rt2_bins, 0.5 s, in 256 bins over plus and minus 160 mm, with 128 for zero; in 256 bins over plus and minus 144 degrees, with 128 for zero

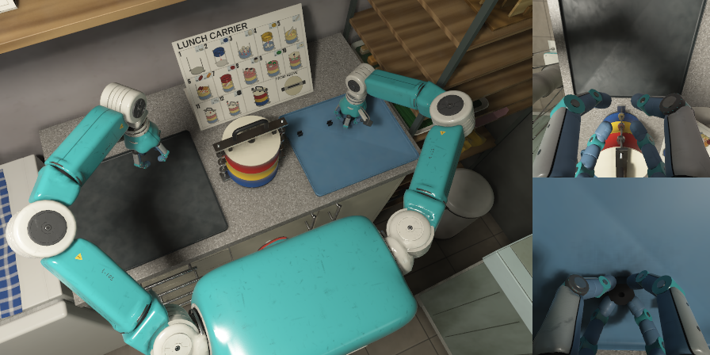R 509 -417 23, 0 0 -100, 68 73 0, 22, tips 0 -17 123, 17 0 123, 0 18 123, -18 0 123. L 470 204 275, 0 -1 -100, 67 74 -1, 34, tips 0 23 123, 23 0 123, 0 -24 123, -23 0 124. Base. Camera -93 126 1156, 40 -17 -90, -38 -93 0

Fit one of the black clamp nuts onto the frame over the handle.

0 128 129 173 128 128 128 243 128 133 124 122 128 122 128 122 123 134 128 123 128 128 128 128 128 128 186 128 128 128 128 128 128 128 128 128 128 128 128 128 128 128
